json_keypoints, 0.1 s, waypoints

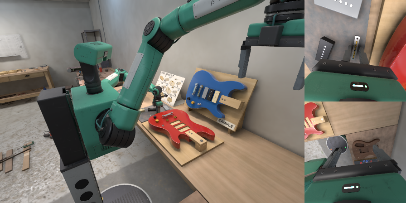R 387 -568 543, 0 0 -100, 0 -100 0, 110. L 560 263 16, 0 0 -100, -15 -99 0, 25. Base. Camera -19 -737 655, 42 81 -41, 87 -49 -6
{"right": {"points": [387.5, -567.9, 663.0, 387.2, -502.8, 543.1, 387.2, -632.8, 543.0]}, "left": {"points": [560.5, 263.5, 136.4, 557.0, 240.8, 16.4, 563.6, 285.6, 16.3]}, "base": [0.0, 0.0, 0.000]}

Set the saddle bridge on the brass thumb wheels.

{"right": {"points": [387.0, -567.9, 663.0, 386.8, -502.9, 543.0, 386.8, -632.9, 543.0]}, "left": {"points": [560.2, 263.4, 134.5, 556.9, 241.0, 14.5, 563.9, 285.8, 14.5]}, "base": [0.2, -0.2, 0.000]}
